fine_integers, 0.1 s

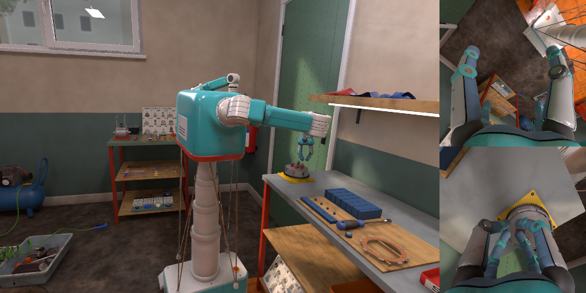R 497 -156 131, -4 -12 -99, 1 99 -12, 16, tips 0 -15 123, 14 0 123, 0 14 123, -15 0 123. L 299 363 330, 0 0 -100, 0 -100 0, 126, tips 0 73 123, 73 0 123, 0 -73 123, -73 0 123. Base. Camera -366 -1096 482, 36 90 -24, 93 -36 3
49711,-15588,13103,-269,-30955,1870,1559,0,-1479,12285,1443,0,12306,0,1420,12292,-1474,0,12302,29912,36299,33013,31414,-18,-2,12610,0,7273,12312,7280,0,12308,0,-7277,12310,-7279,0,12309,0,0,0

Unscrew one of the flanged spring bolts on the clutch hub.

51248,-10679,13451,-1233,-31266,723,1588,0,-1488,12286,1475,0,12320,0,1452,12306,-1436,0,12320,29898,36306,33003,31409,-18,-4,12610,0,7273,12312,7281,0,12308,0,-7277,12310,-7279,0,12309,0,0,-2
